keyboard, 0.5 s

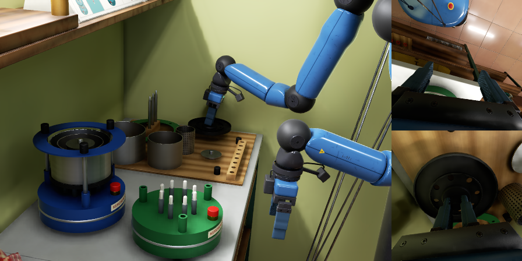R 84 638 1765, -21 98 5, -23 0 -97, 21. L 225 619 1022, -6 100 0, -8 0 -100, 94. Base. Camera 719, 2 36 93, 100 -5 0

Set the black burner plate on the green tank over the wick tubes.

R> a10 r65 s81 q4 x21
